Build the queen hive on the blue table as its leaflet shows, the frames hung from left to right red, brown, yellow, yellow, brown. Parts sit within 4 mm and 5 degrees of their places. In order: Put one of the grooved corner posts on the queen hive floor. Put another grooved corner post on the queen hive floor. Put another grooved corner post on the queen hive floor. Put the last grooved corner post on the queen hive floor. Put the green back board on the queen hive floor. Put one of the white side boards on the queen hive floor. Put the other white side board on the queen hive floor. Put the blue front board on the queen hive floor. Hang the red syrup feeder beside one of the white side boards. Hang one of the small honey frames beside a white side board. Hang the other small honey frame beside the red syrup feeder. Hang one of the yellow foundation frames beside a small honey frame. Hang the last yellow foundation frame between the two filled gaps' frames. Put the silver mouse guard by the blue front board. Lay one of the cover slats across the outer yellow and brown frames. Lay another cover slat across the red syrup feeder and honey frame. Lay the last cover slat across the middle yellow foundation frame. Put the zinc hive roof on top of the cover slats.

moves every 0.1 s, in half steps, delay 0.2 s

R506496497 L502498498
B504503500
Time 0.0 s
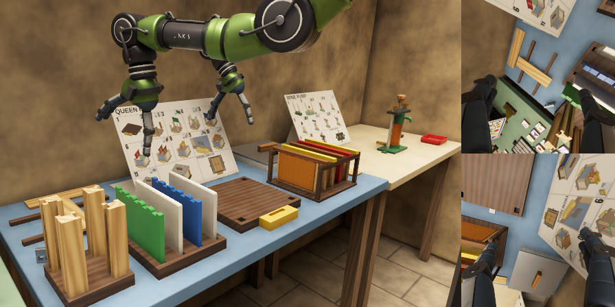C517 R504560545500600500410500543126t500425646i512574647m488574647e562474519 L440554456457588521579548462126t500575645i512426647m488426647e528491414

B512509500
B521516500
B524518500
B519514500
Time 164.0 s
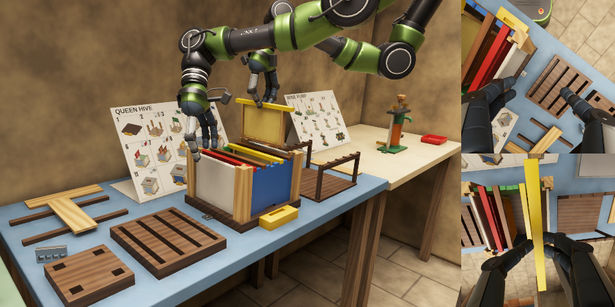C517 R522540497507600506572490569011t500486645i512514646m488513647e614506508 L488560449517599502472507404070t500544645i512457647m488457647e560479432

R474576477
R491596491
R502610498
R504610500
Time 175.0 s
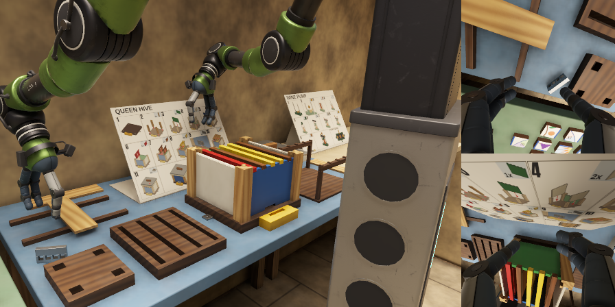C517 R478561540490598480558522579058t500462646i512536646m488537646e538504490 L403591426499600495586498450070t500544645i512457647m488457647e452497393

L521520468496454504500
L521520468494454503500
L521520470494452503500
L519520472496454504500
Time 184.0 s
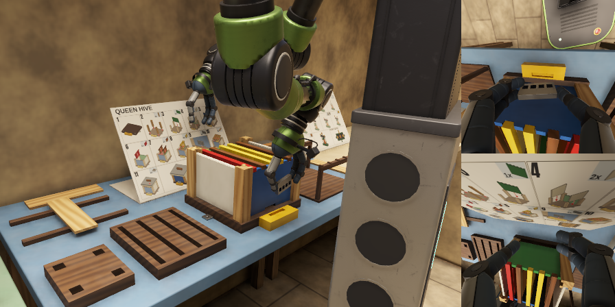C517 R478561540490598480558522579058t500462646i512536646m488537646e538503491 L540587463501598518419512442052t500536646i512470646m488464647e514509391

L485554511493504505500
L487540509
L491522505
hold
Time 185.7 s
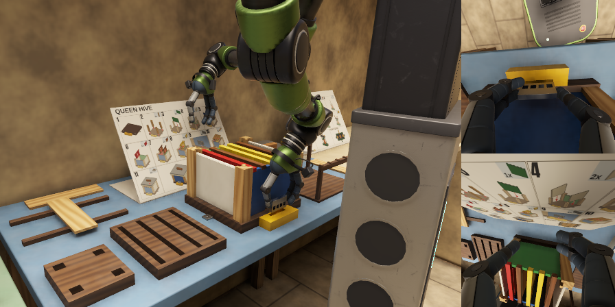C517 R478561540490598480558522579058t500462646i512536646m488537646e538503491 L538600466494599510416500446052t500536646i512470646m488464647e521502403

L500520496
L500512498
hold
hold
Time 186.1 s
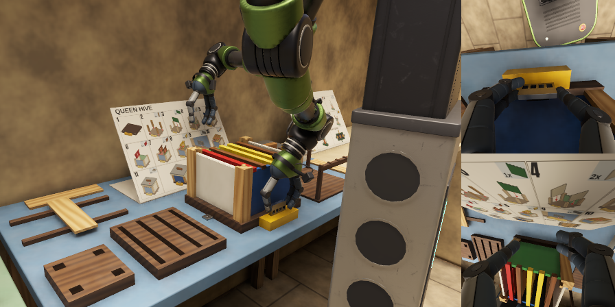C517 R478561540490598480558522579058t500462646i512536646m488537646e538503491 L538603466493599510416500446052t500536646i512470646m488464647e522500406

hold
Lt500496499m500506499
Lt500499500m500502500
Lt500501500i500499500m500499500
Lt500502500i500497500m500498500
Lt500504500i500496500m500497500
Lt500505500i500495500m500496500
Lt500505500i500490500m500494500
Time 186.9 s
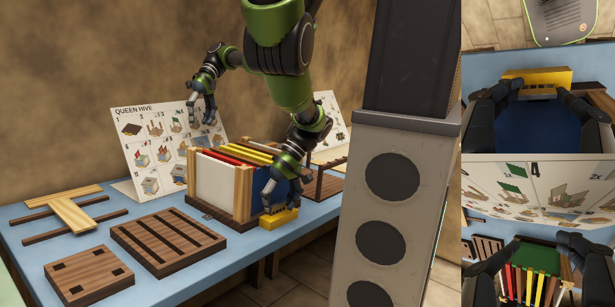C517 R478561540490598480558522579058t500462646i512536646m488537646e538503491 L538604466493599510416500446055t500538646i512469646m488462647e523500407

Lm500497500
Li500493500
hold
R502498498 L500496496
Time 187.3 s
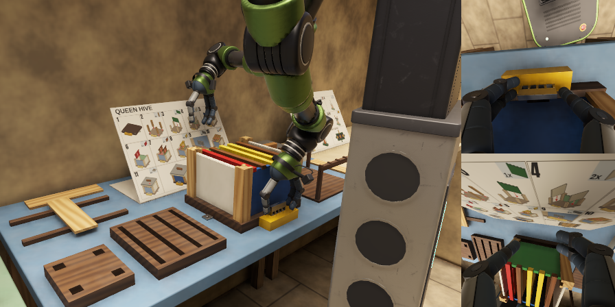C517 R478561540490598480558522579058t500462646i512536646m488537646e538503491 L538604466493599510416500446067t500543646i512460646m488458647e523500407

R516504500502500498500 L503478494
R532512501504502498500 L505456490
R554520503508502497500 L506440480502500498500
R566526504510502497500 L505436464502498496500
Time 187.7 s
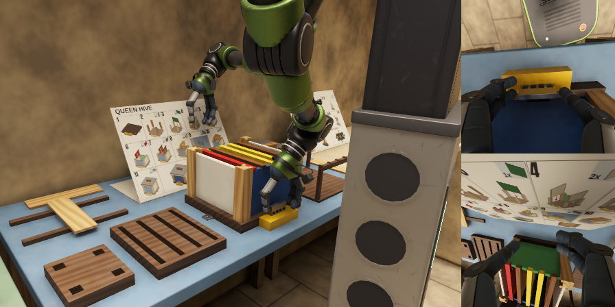C517 R479562540491598481558521579058t500462646i512536646m488537646e539504490 L538602466493599510416500446068t500543646i512458646m488458647e521502404

R564524504510502497500 L498450434505498490500
R552520503508502497500 L491466403505498484500
R532510501 L486480376508498481500
R514504499 L483486364508496479500
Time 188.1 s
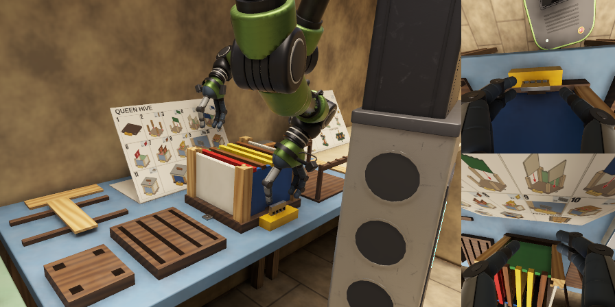C517 R489566541492599486559516579058t500462646i512537646m488537646e544507486 L539592459496599511417503445068t500543646i512458646m488458647e513510388

L481486358506496478500
L482484356504496480500
L481478358504498482500
L483474360502496482500
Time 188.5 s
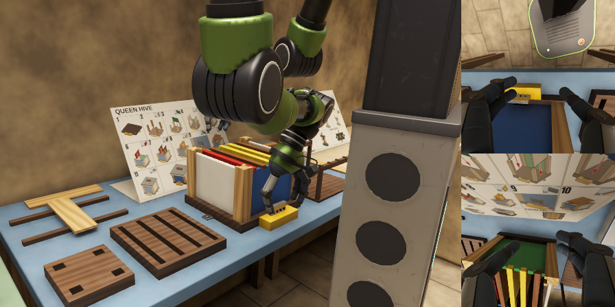C517 R492567541493599487559514579058t500462646i512536646m488537646e545507485 L536590437508598516419516444068t500543646i512458646m488458647e500516364

L483468360502496484500
L483466362500496484500
L483464366500498484500
L482466376499498486500
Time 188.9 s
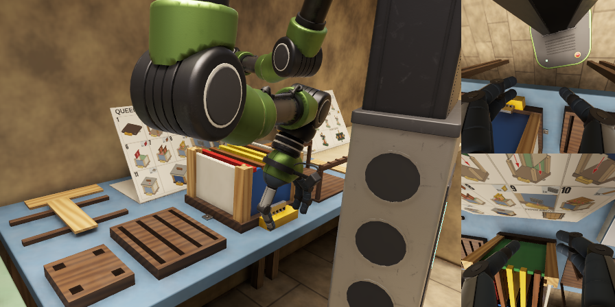C517 R492567542493599487560514579058t500462646i512536646m488537646e545507485 L533585411518597518422525442068t500543646i512458646m488458647e485513344

L484470396499498488500
L487476422499498492500
L494486455499498494500
hold
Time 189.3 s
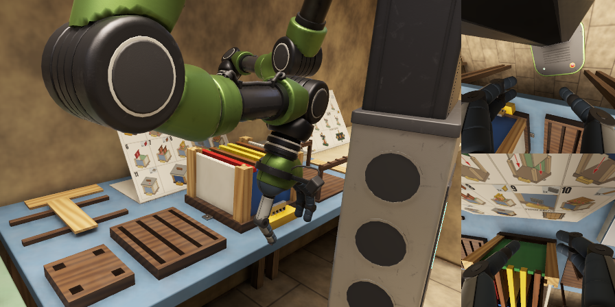C517 R492567541493599487560514579058t500462646i512536646m488537646e545507485 L530580395524595518425530441068t500543646i512458646m488458647e470507333

hold
hold
L500500498
hold
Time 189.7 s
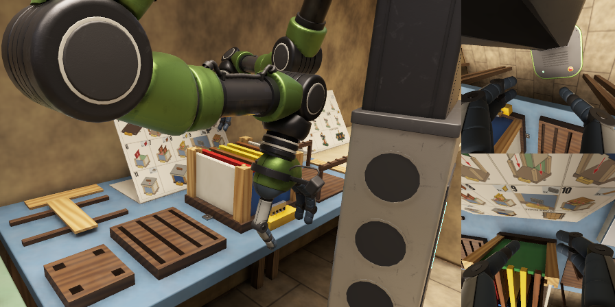C517 R492567542493599487560514579058t500462646i512536646m488537646e545507485 L530579391526595518426531440068t500543646i512458646m488458647e468506332

B502498498
B509490491
B519479482
B528469473
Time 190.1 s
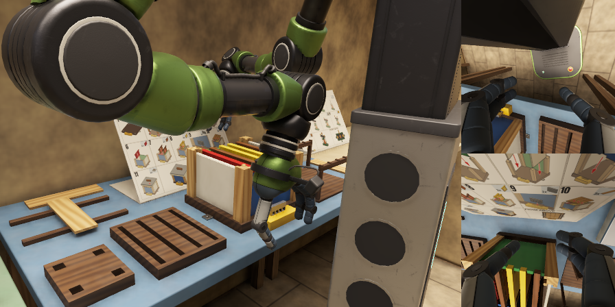C517 R493567543493599488560514579058t500462646i512536646m488537646e546507487 L529579392526595518425531441068t500543646i512458646m488458647e467506334

B535461466
B539455461
B540453459
B539455461
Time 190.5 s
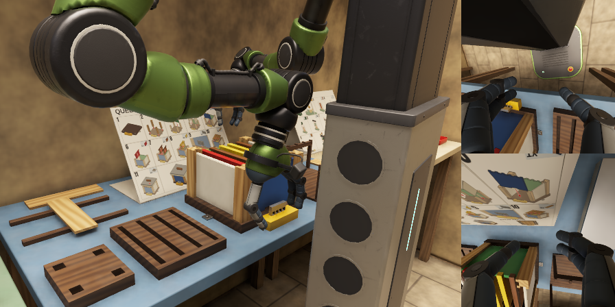C517 R506567569492599488568514572058t500462646i512536646m488537646e553507508 L527579415528595515420531449068t500543646i512458646m488458647e460506363

B535460465
B529468471
B520477478
B511487488
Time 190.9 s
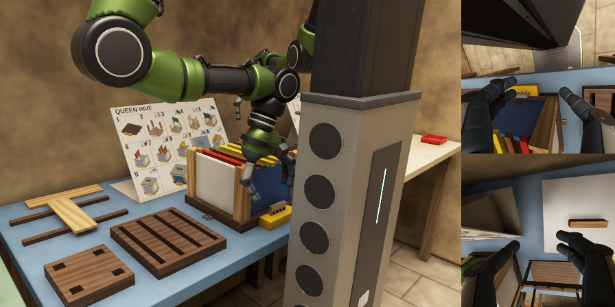C517 R523568596490599489575515565058t500462646i512537646m488537646e563508529 L528579441529595511415531457068t500543646i512458646m488458647e455506395

hold
hold
hold
hold
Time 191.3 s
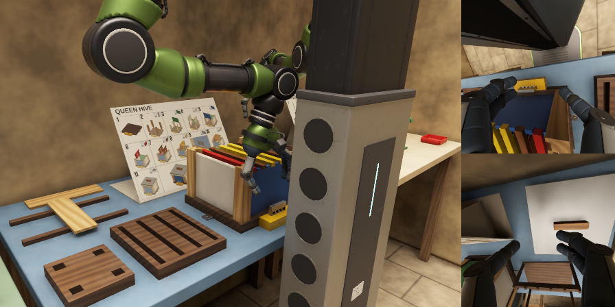C517 R527567600490599489576515563058t500462646i512537646m488537646e565508533 L529579445529595511414531459068t500543646i512458646m488458647e454506402

hold
hold
hold
hold
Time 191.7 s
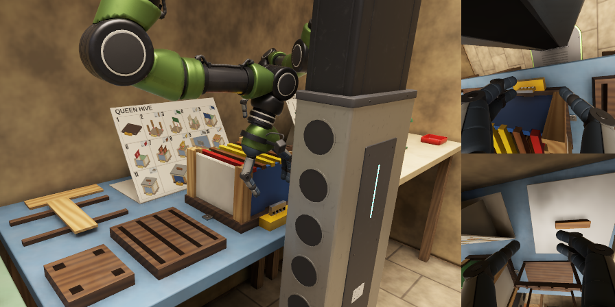C517 R526567600490599489576514563058t500462646i512537646m488537646e565507533 L528579445529595511414531459068t500543646i512458646m488458647e455506401

hold
hold
hold
hold
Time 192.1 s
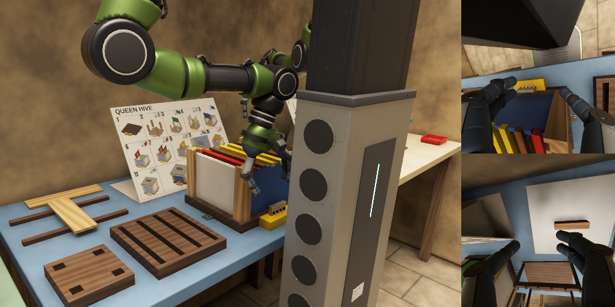C517 R526567600490599489576514563058t500462646i512537646m488537646e565507533 L528579445529595511414531459068t500543646i512458646m488458647e455506401

hold
R522510500
R546522498502500498500
R579538497504500496500
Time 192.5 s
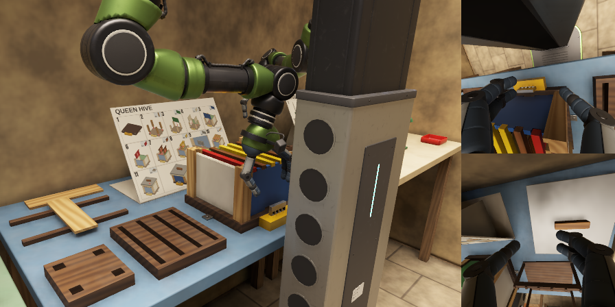C517 R527568600490599489576514563058t500462646i512537646m488537646e565507533 L528579445529595511414531459068t500543646i512458646m488458647e455506401

R603548498507500495500
R621556497507502495500
R629558498507502495500
R633558495507500495500
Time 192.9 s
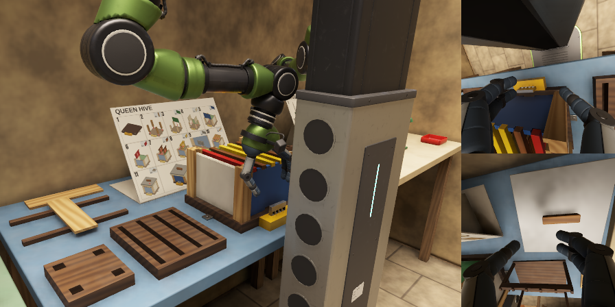C517 R542575600492599492577511563058t500462646i512537646m488537646e570509531 L528579445529595511414531459068t500543646i512458646m488458647e455506401

R635554493507500495500
R636550489505498494500
R636544487505498494500
R636542483505498492500
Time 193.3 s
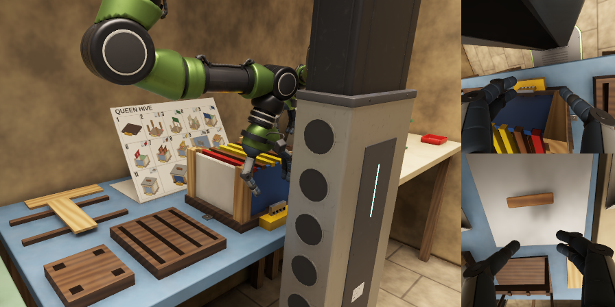C517 R564585600494600495577507564058t500462646i512537646m488537646e576509530 L528579445529595511414531459068t500543646i512458646m488458647e455506401

R637538477505496492500
R636538465
R631540454505496494500
R618544437505494494500
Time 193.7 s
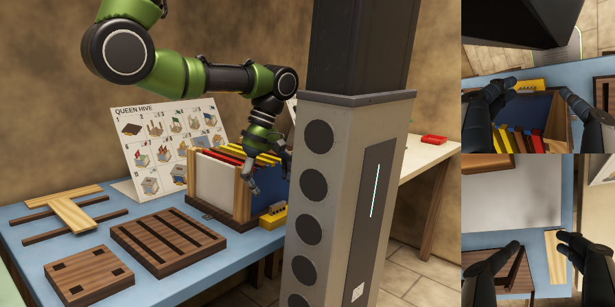C517 R587592596497600498576503565058t500462646i512537646m488537646e582509530 L528579445529595511414531459068t500543646i512458646m488458647e455506401

R601544427505494492500
R577538431505494494500
R552530443503496494500
R529518465
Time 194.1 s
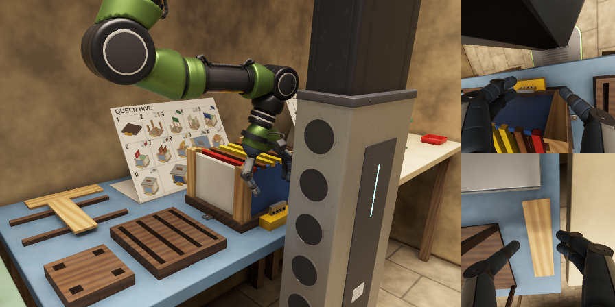C517 R606599586500600500574500567058t500462646i512537646m488537646e586510524 L529579445529595511414531459068t500543646i512458646m488458647e455506401

hold
R503502494
hold
hold
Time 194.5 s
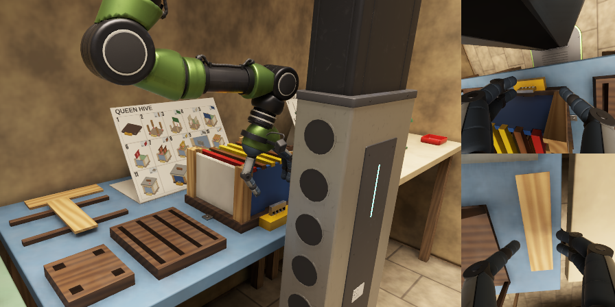C517 R609602582502600501573498568058t500462646i512537646m488537646e587511522 L529579445529595511414531459068t500543646i512458646m488458647e455506401

hold
R500516498
R500534498502500500500
R500548500
R502546500
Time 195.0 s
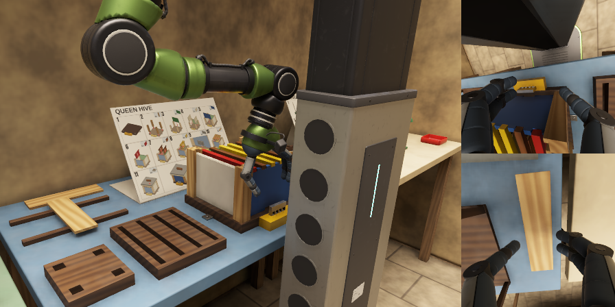C517 R609603582502600501573498568058t500462646i512537646m488537646e587511523 L529579445529595511414531459068t500543646i512458646m488458647e455506401

R502532500
hold
hold
Rt500504500i500496500m500496500
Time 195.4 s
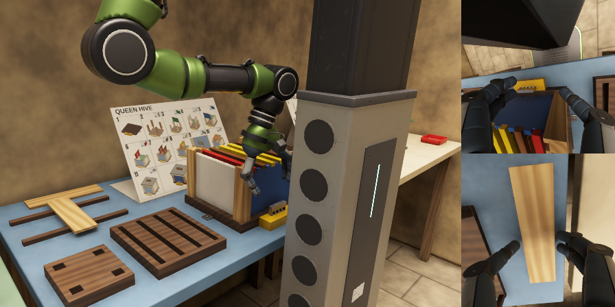C517 R609610582502600501573498568058t500462646i512537646m488537646e589509527 L529579445529595511414531459068t500543646i512458646m488458647e455506401

Rt500505500i500495500m500495500
Rt500505500
Rt500505500i500495500m500495500
Rt500505500i500495500m500495500
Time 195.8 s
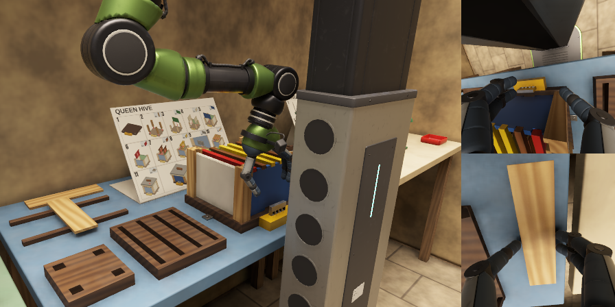C517 R609610582502600501573498568051t500466646i512533646m488534646e589509527 L529579445529595511414531459068t500543646i512458646m488458647e455506401

Rt500500499i500495500m500495500
Rt500499500i500495500m500495500
Ri500495500m500495500
Ri500495500m500495500
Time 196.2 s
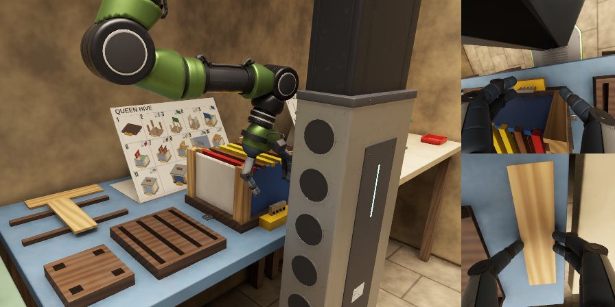C517 R609610582502600502573498568044t500467645i512528647m488529647e589509527 L529579445529595511414531459068t500543646i512458646m488458647e455506401

Ri500495500m500495500
Rt500502500i500499500m500499500
Rt500507499i500496499m500496499
Rt500511498i500493498m500493498
Rt500511498i500492498m500492498
Rt500508498
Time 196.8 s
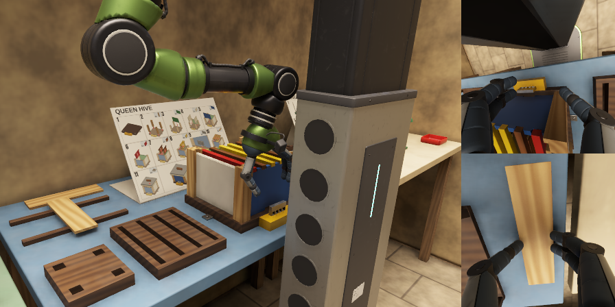C517 R610610582502600502573498568039t500471645i512526647m488526647e589509527 L529579445529595511414531459068t500543646i512458646m488458647e455506401

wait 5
R498498498
R498482498
R498464498
R500452498
R500452498
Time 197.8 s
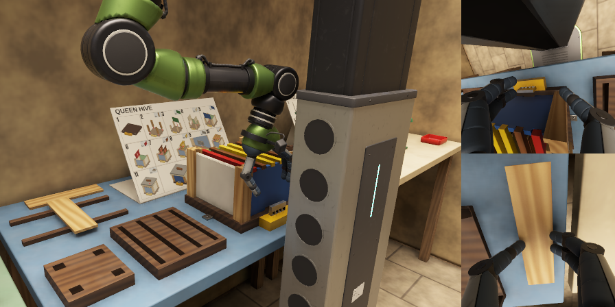C517 R609608582502600501573498568039t500471645i512526647m488526647e588510525 L529579445529595511414531459068t500543646i512458646m488458647e455506401

R500466496
R500480498
hold
hold
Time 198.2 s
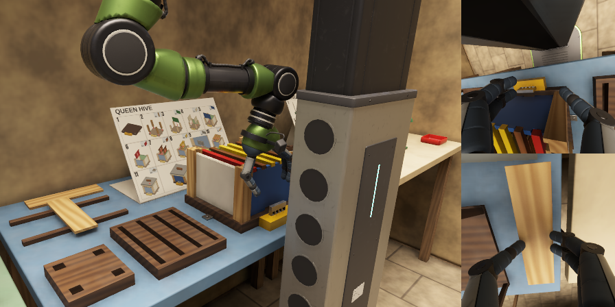C517 R609602582502600502573498568039t500471645i512526647m488526647e587511522 L529579445529595511414531459068t500543646i512458646m488458647e455506401

hold
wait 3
R498500498
hold
hold
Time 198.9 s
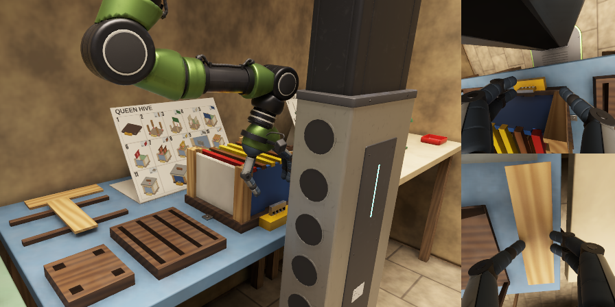C517 R609602582502600501573498568039t500471645i512526647m488526647e587511522 L529579445529595511414531459068t500543646i512458646m488458647e455506401

hold
R492480501506502499500
R484458502513506495500
R468426499521510490500
R455402492525514486500
R441386486527516487500
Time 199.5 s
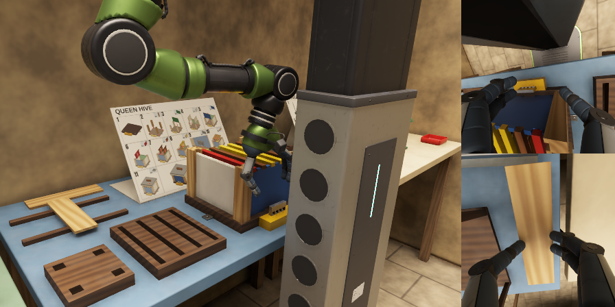C517 R608598583503600505574494566039t500471645i512526647m488526647e583513516 L529579445529595511414531459068t500543646i512458646m488458647e455506401

R431382483527516487500
R420388476523514488500
R408400469517510492500
R397420458511508495500
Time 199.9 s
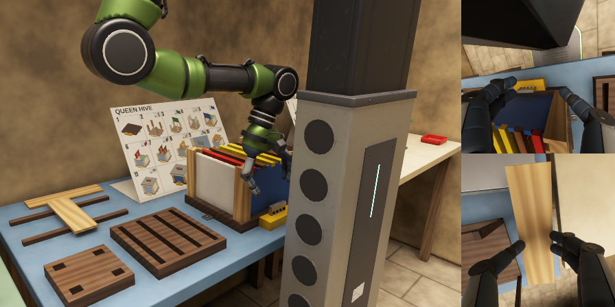C517 R598580581513597520579478558039t500471645i512526647m488526647e575516498 L528579445529595511414531459068t500543646i512458646m488458647e455506401

R390438447502504498500
R385456437496500500500
R386468431492498501500
R387476425488496501500
